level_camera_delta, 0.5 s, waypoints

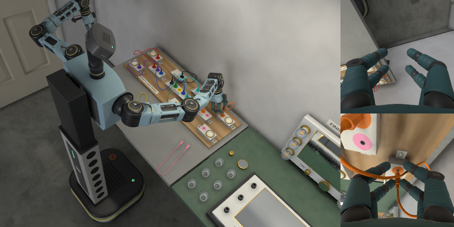R 395 1428 1159, 29 94 -21, 57 1 82, 22, tips 19 -19 131, 19 19 131, -19 11 129, -19 -11 129. L -396 1272 1613, 13 99 5, -38 0 92, 33, tips 19 25 131, 19 -25 131, -19 -25 131, -19 24 131. Base. Camera 1500, 6 79 61, 100 -7 0

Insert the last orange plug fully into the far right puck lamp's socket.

R502509498500500500501t500500500i500500500m500484493r500516492 L500500500i500500500r500500500 B500500500
